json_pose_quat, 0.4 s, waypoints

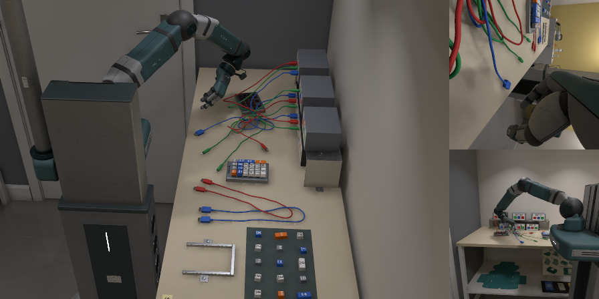R 412 -249 79, -7 72 -69, -100 -10 0, 20, tips 15 22 124, 15 71 125, 7 43 74. Base. Camera -1340 -424 1184, 80 4 -60, 6 -100 0
{"arm": {"position": [0.412, -0.249, 0.079], "rotation": [0.264, -0.680, 0.618, 0.294], "gripper": 0.020, "thumb": [0.015, 0.022, 0.124], "index": [0.015, 0.071, 0.125], "middle": [0.007, 0.043, 0.074]}, "base": [0.000, 0.000, 0.000]}

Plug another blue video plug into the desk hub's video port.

{"arm": {"position": [0.411, -0.250, 0.080], "rotation": [0.265, -0.680, 0.618, 0.293], "middle": [0.007, 0.043, 0.075]}, "base": [-0.080, 0.000, -0.002]}
